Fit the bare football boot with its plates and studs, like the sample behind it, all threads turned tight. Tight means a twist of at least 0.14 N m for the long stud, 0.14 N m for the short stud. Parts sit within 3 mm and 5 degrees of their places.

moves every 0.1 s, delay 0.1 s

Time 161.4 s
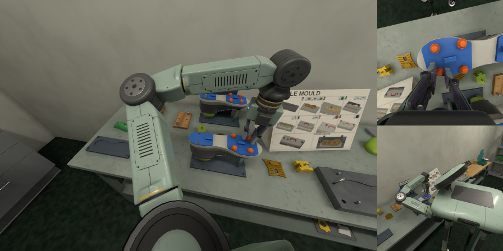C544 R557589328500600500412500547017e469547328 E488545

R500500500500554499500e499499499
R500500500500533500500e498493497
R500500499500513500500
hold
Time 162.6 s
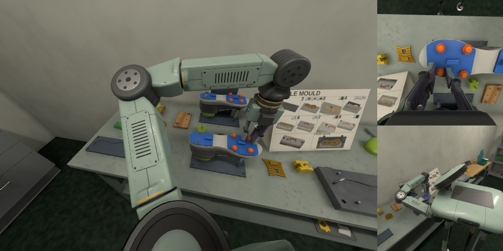C544 R557589328500600500400500499020e468541325 E488545

R500500500500532500500
R501500500500554500500
R501500499500558500500
R500500499500557500500e503512505
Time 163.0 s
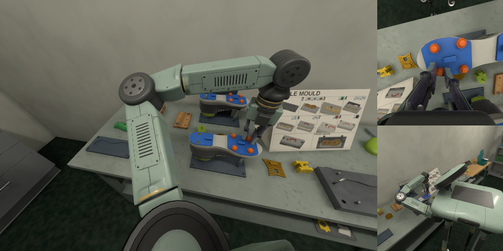C544 R557589328500600500412500548017e469547328 E488545

R500500499500550500510e500501500
R500499499500512500506
R500499500500469500500
R500500501500447500500
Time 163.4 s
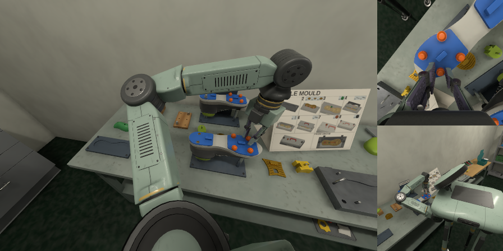C544 R557589327500600500437500578023e469548329 E488545

R500500500500442500500e496482491
R500500500500442499500e497490494
R500500500500450499477e499503501
R500500500500490500500e503515508
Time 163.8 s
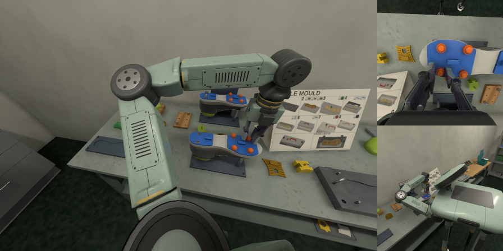C544 R557589328500600500400500506022e468541325 E488545

R500500500500532500500
R501500500500553500500
R501500500500558500500e504515507
R501500500500558500500e502506503
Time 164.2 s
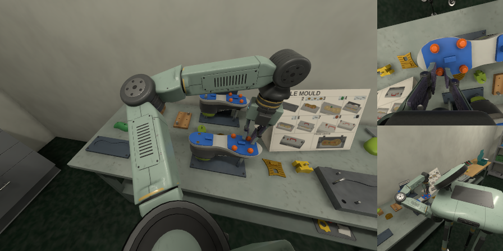C544 R557589328500600500417500556017e470549329 E488545

R501500500500551500510e499496498
R500500500500511500506
R500500500500469500500
R500500500500446500500
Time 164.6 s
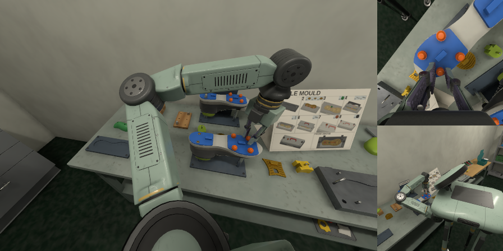C544 R557589328500600500430500571023e469545327 E488545

R500500499500442500500e497486493
R500500500500442500500e500495498
R500500500500450500477e500503502
R500500500500489500500
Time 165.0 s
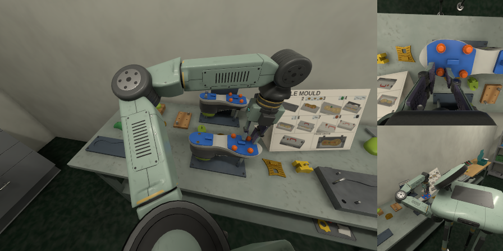C544 R557589328500600500400500507022e468541325 E488545

R500500500500531500500
R501500500499554500500e505527513
R501500500499558500500e504519509
R501500500500557499500e502510504
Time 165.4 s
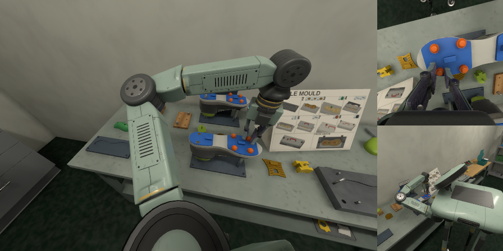C544 R557589328499600500418500557017e470549329 E488545

R500500500500549499510e498497498
R500500500500511499505e495483492
R500500499500469500500
R500500500500447500500e496478489
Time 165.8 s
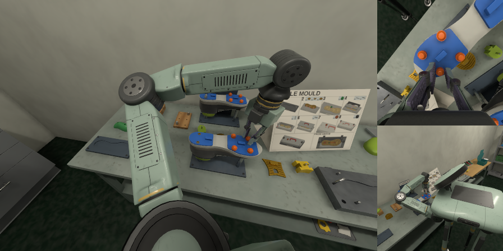C544 R557590328500600500430500571022e468544327 E488545

R500500500500442500500e498490494
R500500500500442500500e499499499
R500499500500450500478e500501501
R500499500500490500500
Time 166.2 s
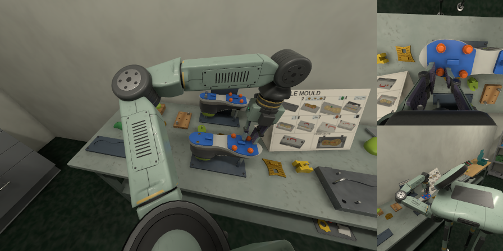C544 R557589328500600500400500506021e468541325 E488545

R500500500500532500500
R501500500500553499500
R501500500500557499500
R501500500500558500500e503512505
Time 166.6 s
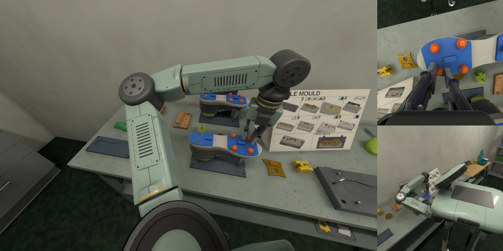C544 R557589328500600500417500556017e469549329 E488545

R500500500500551500510e501501500
R500500499500512500506
R500500499500469500500
R500500500500447500500
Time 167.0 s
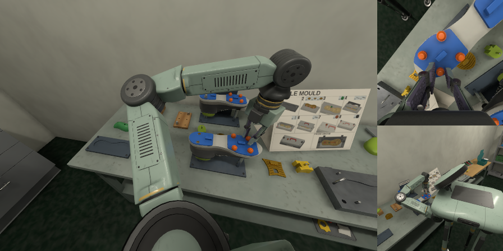C544 R557589328500600500430500571023e469546328 E488545

R500500500500442500500e496482491
R500500501500443500500e498490495
R500500500500451500477e499502501
R500500500500489500500e502516508
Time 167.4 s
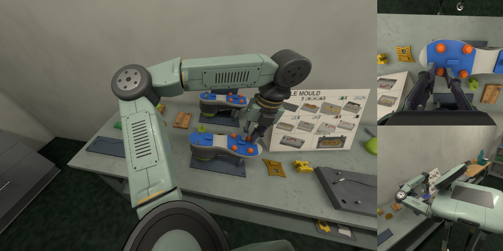C544 R557589328500600500400500499020e468542326 E488545

R500500500500531500500
R501500500500553500500
R501500500500558500500e503513506
R501500500499559499500e502507503
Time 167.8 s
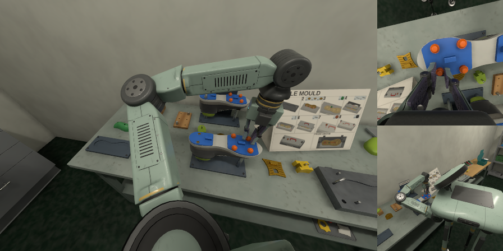C544 R557589328500600500417500556017e470549329 E488545

R501500500499550499510e498496498
R501500500500510500506
R500500500500468500500
R499500500500447500500
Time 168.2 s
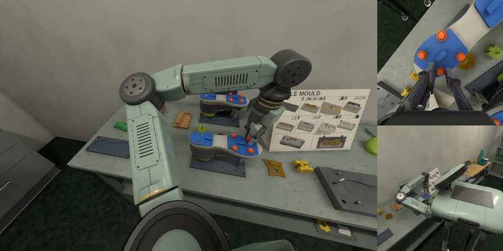C544 R557589328499600500429500571023e469545327 E488545

R500499500500443499500e497489494
R500500500500443500500e499497498
R500500500500451500477e500505502
R500500500500490500500
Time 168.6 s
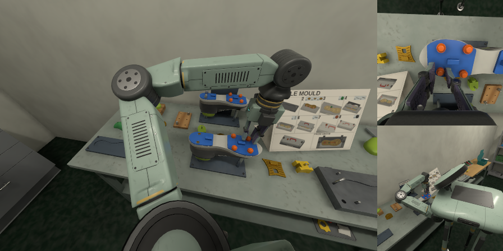C544 R557589328500600500400500507022e468541325 E488545

R500500500500531500500
R501500500500553500500
R500500499500557500500e503514507
R500500499499557499500e502509504
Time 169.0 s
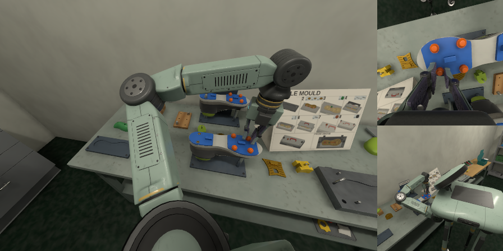C544 R557589328500600500418500557017e469549329 E488545

R500500499499553500500e500500500
R500500499500533500500
R500500499500513500500e499498499
hold
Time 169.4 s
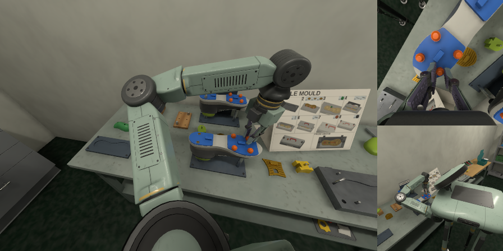C544 R557589328500600500456500590017e469549329 E488545

hold
R500500499499476500510
R500500499499453500506
R500500500500442500500e495478489
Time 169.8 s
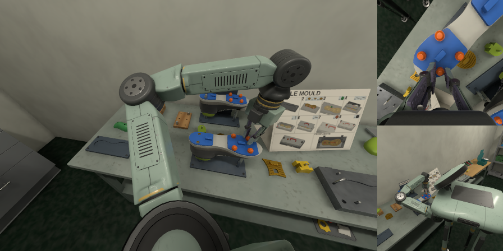C544 R557589328500600500437500578021e469547328 E488545

R500499500500443500500e498489494
R500500500500442500500e499498499
R500500500500450500473e500502501
R500500500500489500500
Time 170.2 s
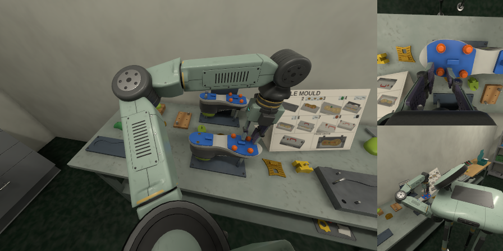C544 R557589328500600500400500499026e468542326 E488545

R500500500500531500500
R500500500500553500500
R501500501500558500500e504517508
R501500501500558500500e503511505
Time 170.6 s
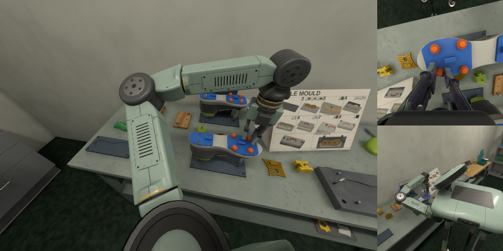C544 R557589327500600500412500547017e469547328 E488545

R501500500500550499505e501505502
R501500500500512499500
R501500500500470500500
R500500500500447500500
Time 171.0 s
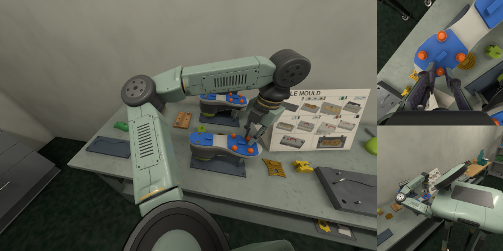C544 R557589328500600500429500571022e469546328 E488545

R500500500500443500500e496482491
R500500500500442500500e498489494
R500500500500450500477e500502501
R500499500500489500500e501516508
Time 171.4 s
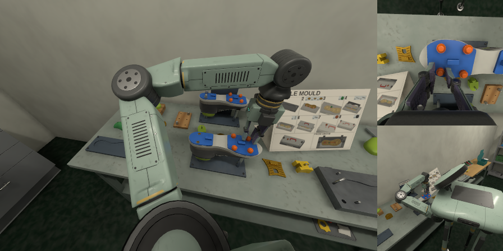C544 R557589328500600500400500499022e468542326 E488545

R500500500500531500500
R500501501500553500500
R501501501500559500500e503513506
R501501501500558499500e501505502
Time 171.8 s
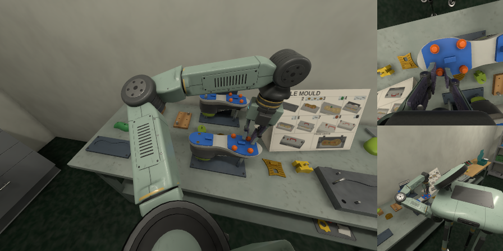C544 R557589328500600500412500547017e469549329 E488545

R501501500500551499510e499496498
R501501500500511499505
R501500500500469500500
R500499500500448500500
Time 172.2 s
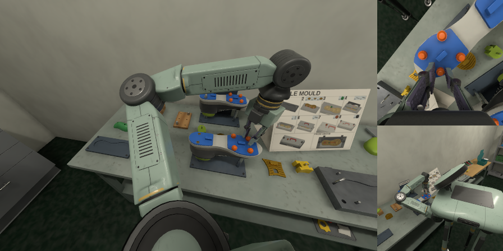C544 R557589328500600500429500570022e469545327 E488545

R500499500500444500500e497488494
R499500500500443500500e498497498
R500501500500451500478e500504502
R500500500500489500500
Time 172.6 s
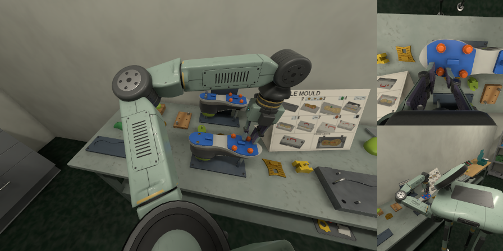C544 R557589328500600500400500506021e468542325 E488545

R500500500500531500500e504522511
R501500500500553500500
R501500500500559500500e503513506
R501500500500558499500e500504501
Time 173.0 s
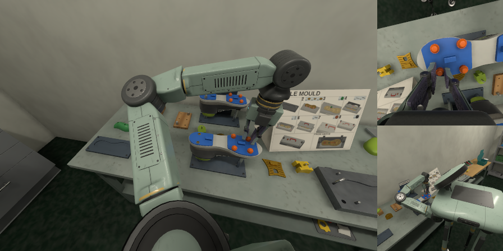C544 R557590328500600500412500547017e470549329 E488545

R501500500499551499510e498497498
R501499500500510500506
R501499500500468500500
R499500500500447500500
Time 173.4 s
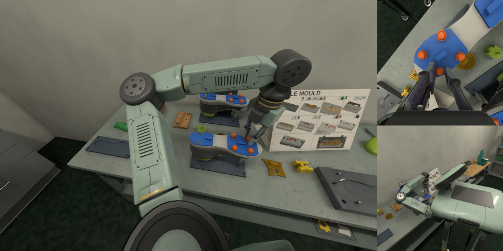C544 R557589328500600500437500577023e469547328 E488545

R499500500500443499500e496488493
R499500500500442500500e498495497
R500500500500451500477e500504502
R500500500500489500500
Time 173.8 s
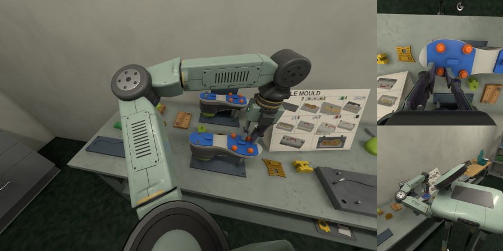C544 R557589328500600500400500498020e468542326 E488545

R501500499500532500500
R501500500500553500500
R501500500500557500500e504517508
R500500499499559500500e502511505
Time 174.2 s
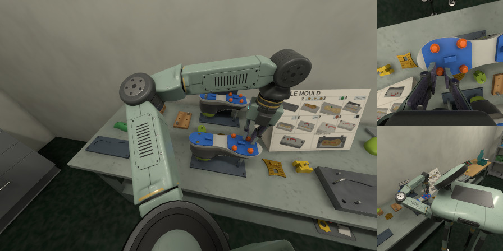C544 R557589328500600500417500556017e470549329 E488545

R500500499499550500510e499497499
R500500499500512500505e495483492
R500500500500469500500
R500500500500447500500e495479489
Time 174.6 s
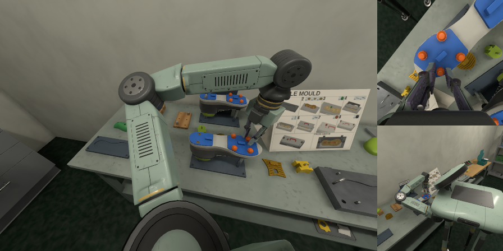C544 R557589328500600500437499577022e469546328 E488545

R500500500500443499500e498491495
R500500500500442500500e500500500
R500500500500451500478e500502501
R500500500500489500500
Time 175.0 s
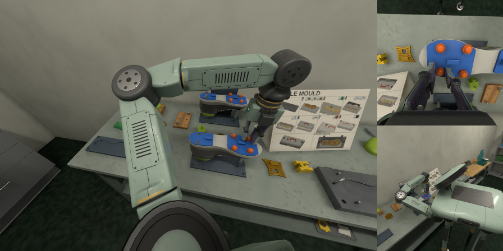C544 R557589328500600500400500507021e468541325 E488545

R500500500500530500500
R501500500500552500500
R501500500500557499500
R501500500499558499500e502512505
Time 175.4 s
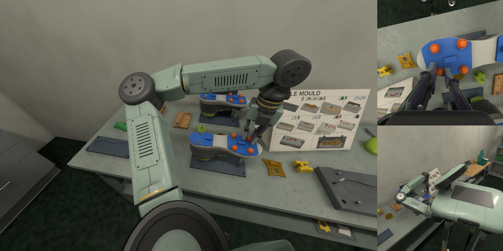C544 R557589328500600500417500556017e469549329 E488545

R501499500499550500510e500502501
R501499500500510500505
R500500500500469500500
R499500500500448500500
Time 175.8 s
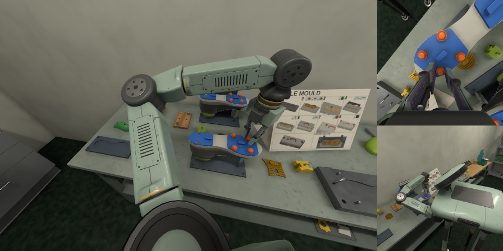C544 R557589328500600500436500577022e470549329 E488545

R500500500500443500500e495481490
R500500500500443500500e498489494
R500500500500450500478e499503501
R500500500500490500500e503517509
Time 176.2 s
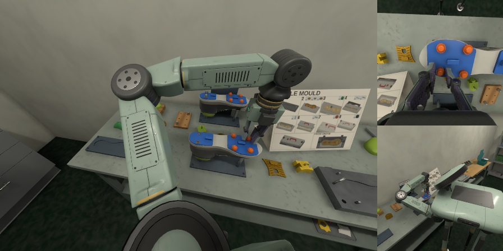C544 R557589328500600500400500506021e468541325 E488545

R500500500500531500500
R501500500500553499500
R500500500500557499500e502512505
R500500500500558500500e501504502
